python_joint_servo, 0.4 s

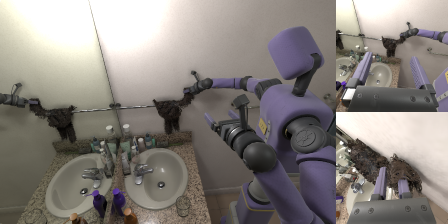R joints -14 71 12 84 -144 37 -124, 367 -536 1321, 70 -47 -54, -64 -75 -18, 18. L joints 37 63 0 124 -51 55 -29, 292 113 1594, 29 -95 -7, -96 -29 -7, 68. Torso joints 739. Camera 409 561 1923, 7 -82 -57, -100 -5 -5
right.servo_j([-0.244, 1.231, 0.217, 1.473, -2.520, 0.642, -2.161])
right.gripper.move(0.018)
left.servo_j([0.653, 1.101, -0.001, 2.164, -0.894, 0.959, -0.503])
left.gripper.move(0.068)
torso.move(0.739)

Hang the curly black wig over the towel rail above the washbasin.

right.servo_j([-0.379, 1.231, 0.385, 1.564, -2.503, 0.704, -2.169])
left.servo_j([0.654, 1.101, -0.002, 2.163, -0.895, 0.960, -0.503])
